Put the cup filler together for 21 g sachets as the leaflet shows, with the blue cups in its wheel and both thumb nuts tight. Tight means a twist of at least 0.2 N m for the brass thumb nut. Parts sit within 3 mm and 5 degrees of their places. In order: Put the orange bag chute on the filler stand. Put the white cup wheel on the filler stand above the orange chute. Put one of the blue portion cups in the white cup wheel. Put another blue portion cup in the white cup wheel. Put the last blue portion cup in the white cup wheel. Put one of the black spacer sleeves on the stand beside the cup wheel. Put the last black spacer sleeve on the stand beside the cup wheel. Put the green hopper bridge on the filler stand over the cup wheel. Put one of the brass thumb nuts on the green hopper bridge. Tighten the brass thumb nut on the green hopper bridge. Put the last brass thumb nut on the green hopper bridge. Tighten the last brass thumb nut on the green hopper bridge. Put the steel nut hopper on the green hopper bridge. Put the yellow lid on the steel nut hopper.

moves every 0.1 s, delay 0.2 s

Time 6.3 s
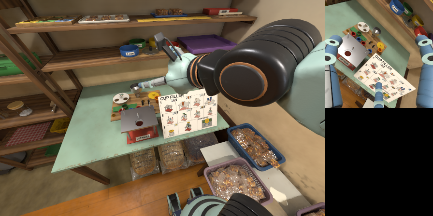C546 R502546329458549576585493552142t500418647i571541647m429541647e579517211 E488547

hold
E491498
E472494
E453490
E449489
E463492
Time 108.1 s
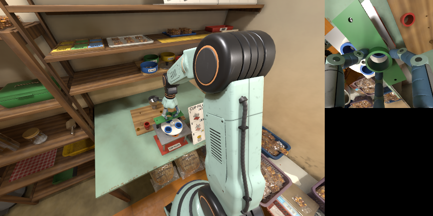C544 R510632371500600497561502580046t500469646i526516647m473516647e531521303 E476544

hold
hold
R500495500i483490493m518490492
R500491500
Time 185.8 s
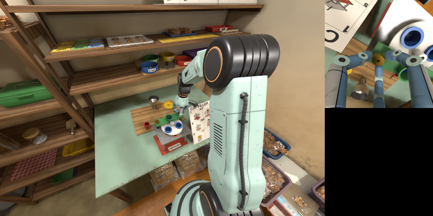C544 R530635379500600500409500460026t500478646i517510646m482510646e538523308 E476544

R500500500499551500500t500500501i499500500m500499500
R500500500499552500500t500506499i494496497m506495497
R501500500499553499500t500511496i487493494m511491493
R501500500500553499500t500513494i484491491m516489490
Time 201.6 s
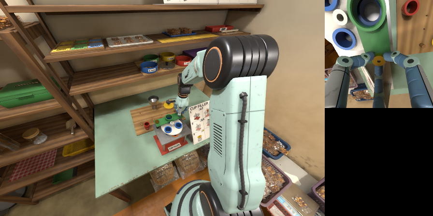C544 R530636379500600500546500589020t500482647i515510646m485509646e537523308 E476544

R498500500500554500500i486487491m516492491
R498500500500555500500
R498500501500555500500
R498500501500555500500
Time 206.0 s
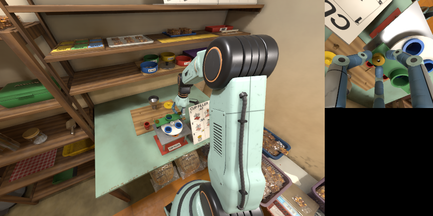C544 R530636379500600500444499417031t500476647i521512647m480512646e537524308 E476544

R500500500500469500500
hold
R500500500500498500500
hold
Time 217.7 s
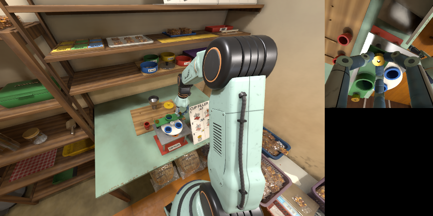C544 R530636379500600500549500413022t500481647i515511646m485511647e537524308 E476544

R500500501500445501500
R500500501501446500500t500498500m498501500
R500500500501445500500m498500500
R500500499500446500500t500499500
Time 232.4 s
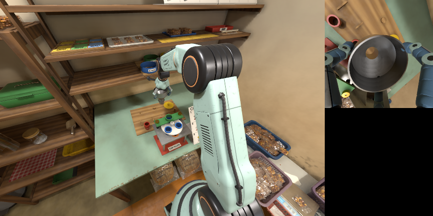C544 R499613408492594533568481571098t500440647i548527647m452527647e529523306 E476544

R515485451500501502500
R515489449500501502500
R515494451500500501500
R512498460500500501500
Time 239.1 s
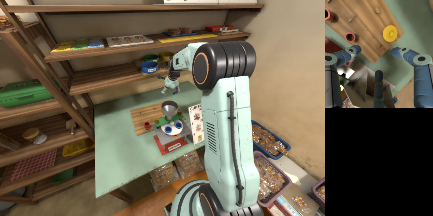C544 R512620419491594534576484564057t500458647i528516646m470517646e532533320 E476544

R502541534501502500500t500501500i498499500
R503542532502502500500t500504498i491495497m509495497
R503545530t500502500i499499500m501499500
R503546528502501500500t500508499i494496498m506496498
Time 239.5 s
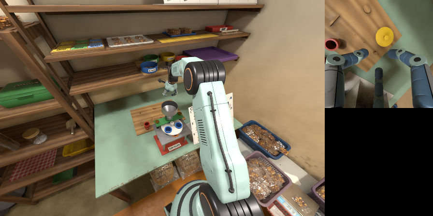C544 R513637435492594534577484561043t500468647i524514646m475514646e531550334 E476544

R503547527502502499500t500502501i504502501m497501501
R504548525503502500500i499500500m501499500
R504547522504501500500t500500501i504503502m497502502
R504540517
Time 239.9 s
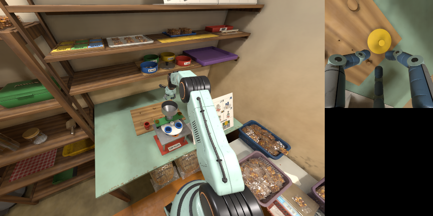C544 R514658447494593536578482559034t500473646i520511645m479512645e531571345 E476544

R502529512502501500500
R501516506m499501500
R500505502
hold
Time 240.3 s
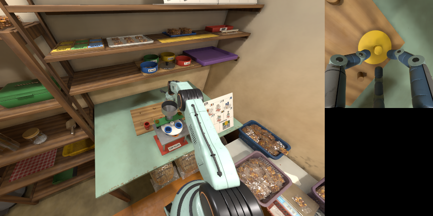C544 R516673453494592538579481558038t500473647i523514647m477513647e531584349 E476544

R500501500
R500502501
R500510504501499500500
R500519507
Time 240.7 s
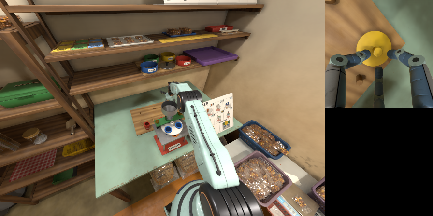C544 R516674454494592539579480558038t500473647i523514647m476514647e531585349 E476544

R500521507
R500519505
R500514503
R500509502
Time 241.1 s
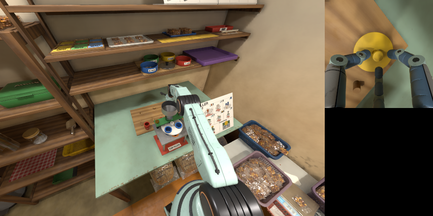C544 R516681456494592540579480558038t500473647i523514647m476514647e532596350 E476544

hold
hold
R499501500
hold
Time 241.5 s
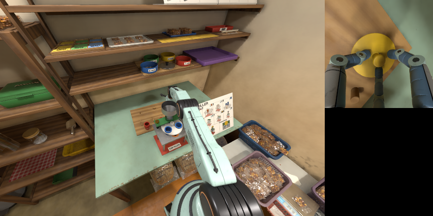C544 R516684457494592540579480558038t500473647i523514647m477514647e532599351 E476544

R500501500
Rt500499500
Rt500505500i495497500m504497500
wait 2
Rt500505500i495497499m504497500
Rt500505500i495497499m504498500
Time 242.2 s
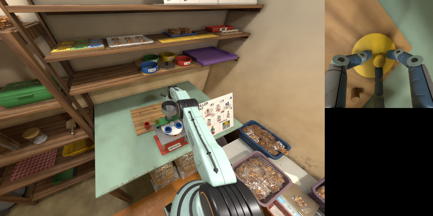C544 R516684457494592540579480558030t500478646i520512647m480512646e532599351 E476544

Rt500505500i495497500m504498500
Ri498499500m504498500
Rt500499500i501500500m504498500
Rm504497500
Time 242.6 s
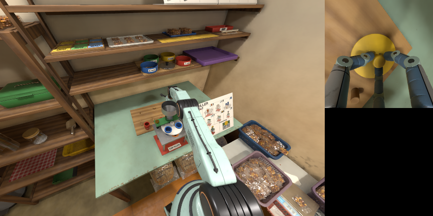C544 R516684457494591540579480558021t500482647i516510647m484509647e532599351 E476544

Rt500505498i494496497m504498498
Rt500510496i487492494m508495495
Rt500512495i485492493m509495494
Rm510494494
Ri488492494
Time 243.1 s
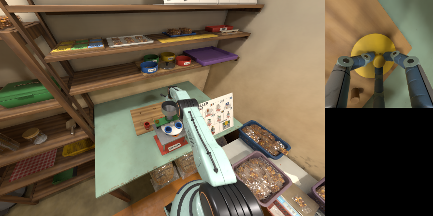C544 R516684457494591540579480558018t500483646i515509646m486508646e532599351 E476544

hold
Ri489491494
R500497500
R500492500
R500483498499499500500
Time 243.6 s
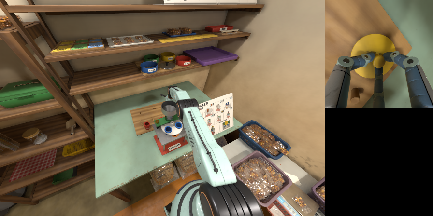C544 R516684457494592540579480558018t500483646i515509647m486508646e532598350 E476544

R499474493498499499500
R498464488497499499500
R497454484496499499500i488491493m511494494
R497449482496499500500t500512495i486490492m513493493
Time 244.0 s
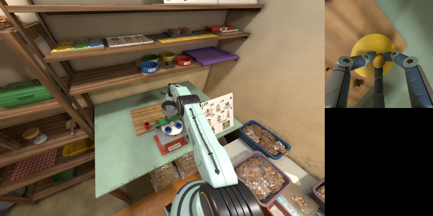C544 R515673454494592538578481560018t500483646i515509647m486508646e531587349 E476544

R496450482t500513494i485489491m514493492
R496449481t500514494i484488491m515492492
R496450479
R495450477498500500500
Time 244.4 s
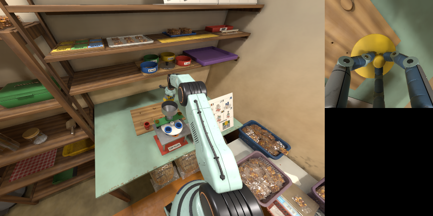C544 R514651446494593535577482561017t500484646i515509646m486508646e531565343 E476544

R495453475498499500500
R495453473
R495455469
R496458466499499500500
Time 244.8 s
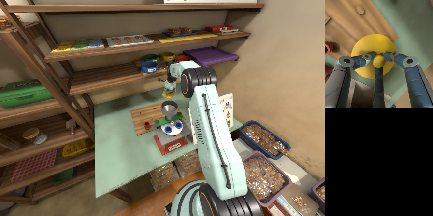C544 R512630435493594534577483562017t500484647i515509647m487508646e531546331 E476544

R497459463
R498462461499498500500
R498465458
R498469456500498500500
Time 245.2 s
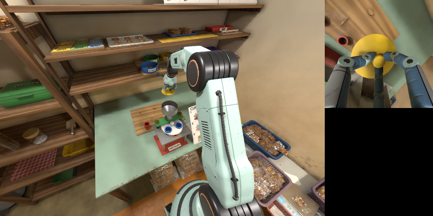C544 R511612419493594534576483563017t500484647i515509647m487508646e532530316 E476544

R499472453
R500476451501498501500
R500481449501498501500
R501488448500498500500
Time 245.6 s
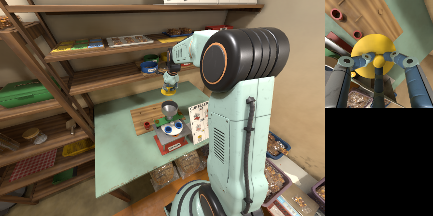C544 R510600399491593536574482565017t500484647i515509647m487508646e535517296 E476544

R501495447500498500500
R501499452501498501500
R501502461501498501500
R501505475
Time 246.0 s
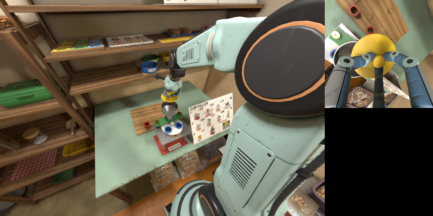C544 R510597377489592538572481567017t500484647i515509647m487508646e539510274 E476544

R500508491
R500509499t501512494i486489492m511493494
R500507501t501510495i489490493m509495495
R500504500
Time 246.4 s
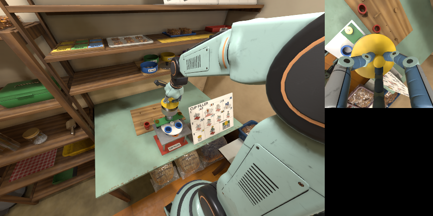C544 R511600370488592538572481567017t500484647i515509647m487508646e541509269 E476544

hold
hold
hold
R500503500499500501500
R500506500499500502500
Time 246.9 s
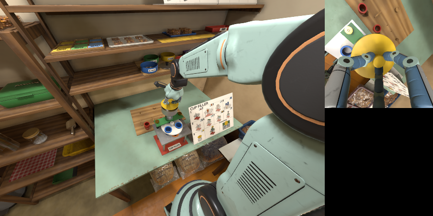C544 R511601370488592538572481567018t500483647i515509647m486508646e540509270 E476544

R501507500499500502500
R501505500
R500504500
R499503500
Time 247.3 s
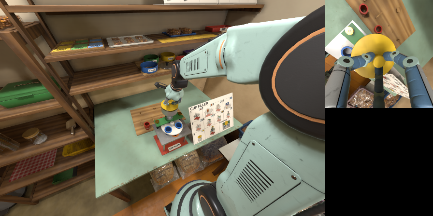C544 R511604370486592536572484567018t500483647i515509647m486508646e540509271 E476544

R499504500t501510495m508495495
R500504500
hold
hold
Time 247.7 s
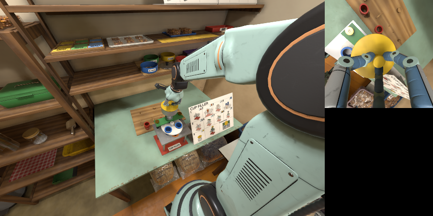C544 R511605370486592536572484568018t500483647i515509647m486508646e540510272 E476544

R500500500
Rt501511495i488491493m509494496
Rt501509496i490493495m507496497
Rt500503499i497498499m502499499
R500499500t500499500i501500500m499501500
Rt500497500i503501500m497502500
Rt500495500i504502500m496502500
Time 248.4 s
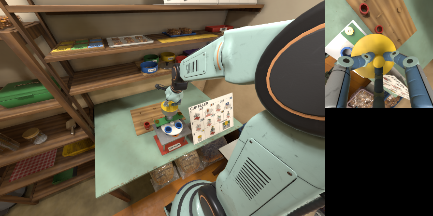C544 R511605370486592536572484568019t500482647i515509647m486508646e540510272 E476544

Rt500491499i508505499m492505500
Ri506504500
Rt500496500
hold
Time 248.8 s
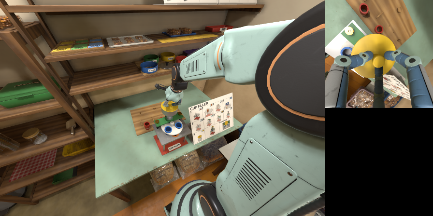C544 R511605370486592536572484568032t500475646i521512647m480511646e540510272 E476544

R500498500t500494501i506503500m494504501
R501489498t500489500i510505500m490506501
R503479497501500500500i509505500
R511478495504501500500m494503500
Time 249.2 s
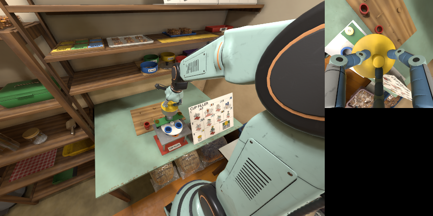C544 R511604370486592536572484568043t500470647i525515647m475515646e540509271 E476544

R521482495506503500500
R533488501508507501500
R541494508508510501500
R544499513508511500500
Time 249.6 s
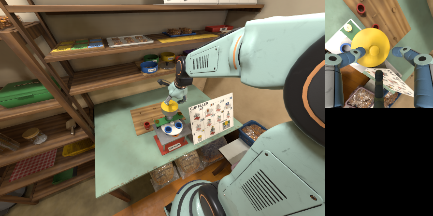C544 R517596369487589543574480564060t500462647i533519647m468519647e543508262 E476544

R545502514508512499500
R546503512508512499500
R546502509507512499500
R546502508507512499500
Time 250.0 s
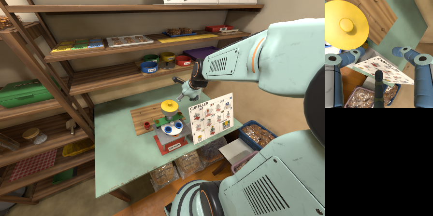C544 R537595374495583555584474548060t500462646i533519647m467519647e542508260 E476544

R544503509506511499500
R538504510505510498500
R527505509503507498500
R514503505501504499500
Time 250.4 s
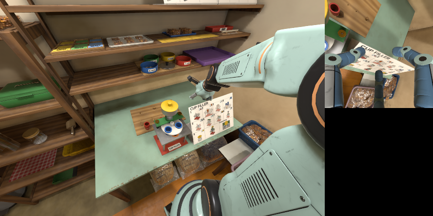C544 R556596378505578563590470531060t500462646i533519647m467519647e542509263 E476544

R505501502
hold
hold
hold
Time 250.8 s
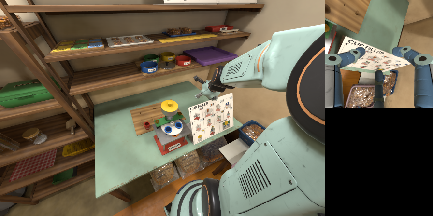C544 R562597380508577563591468526060t500462646i533519647m467519647e542509265 E476544

hold
hold
hold
hold
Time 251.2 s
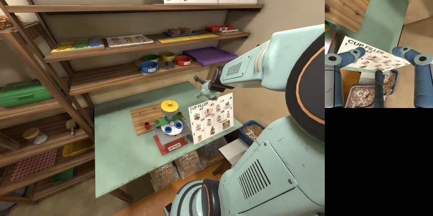C544 R562597380509577563591468526060t500462646i533519647m467519647e542509265 E476544

hold
hold
hold
hold
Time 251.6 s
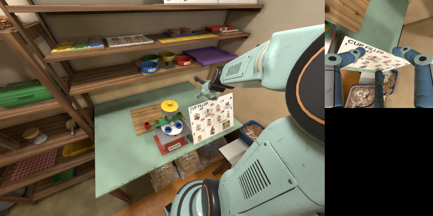C544 R562597380509577563591468526060t500462646i533519647m467519647e542509265 E476544

hold
hold
hold
hold
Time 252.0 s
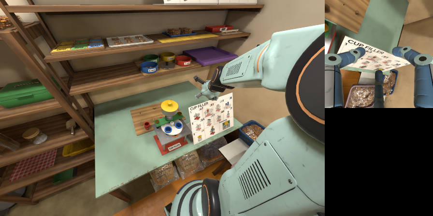C544 R562597380509577563591468526060t500462646i533519647m467519647e542509265 E476544

done
